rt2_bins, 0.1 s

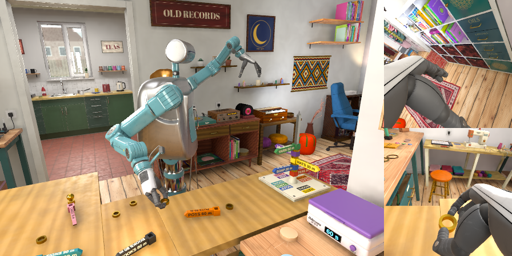R 95 -582 104, 54 4 -84, 8 -100 0, 15, tips 18 26 107, 18 67 108, 6 45 63. L 468 229 494, 0 0 -100, -100 0 0, 96, tips 15 12 123, 21 -106 124, 4 -106 125. Base. Camera 278 -1252 559, -12 96 -26, 99 11 -3

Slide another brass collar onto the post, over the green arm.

0 149 132 133 128 128 128 254 128 128 128 128 128 128 128 128 128 128 128 128 128 128 128 0 128 128 128 128 128 128 128 128 128 128 128 128
